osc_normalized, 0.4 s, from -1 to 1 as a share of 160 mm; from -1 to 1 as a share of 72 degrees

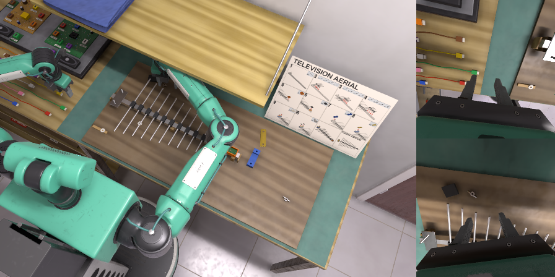R 648 44 106, -1 0 -100, 29 -96 0, 58. L 412 383 122, 1 0 -100, 1 -100 0, 40. Base. Camera 8 -413 1343, 37 15 -92, 45 -89 4

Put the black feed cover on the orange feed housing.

[0.179, 0.503, -0.037, -0.006, 0.001, 0.057, -0.05, 0.000, 0.000, 0.000, 0.000, 0.000, 0.000, 0.27, 0.000, 0.000, 0.000]
